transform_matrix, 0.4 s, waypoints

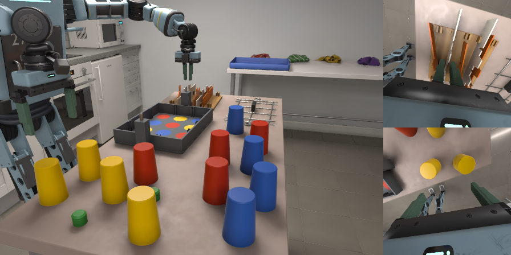R 458 -346 161, 0 0 -100, -8 -100 0, 110. L 515 430 110, -1 0 -100, 100 4 -1, 14. Base. Camera 961 -816 386, -30 88 -37, 95 32 -1
right matrix: 0.996 -0.084 -0.001 0.458 -0.084 -0.996 -0.002 -0.346 -0.001 0.002 -1.000 0.161; gripper: 0.110
left matrix: -0.039 0.999 -0.010 0.515 0.999 0.039 0.001 0.430 0.002 -0.010 -1.000 0.110; gripper: 0.014
base: 0.000 0.000 0.000

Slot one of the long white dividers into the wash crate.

right matrix: 0.997 -0.083 -0.002 0.458 -0.083 -0.997 -0.001 -0.346 -0.002 0.001 -1.000 0.161
left matrix: -0.037 0.999 -0.006 0.516 0.999 0.038 0.004 0.431 0.004 -0.006 -1.000 0.103
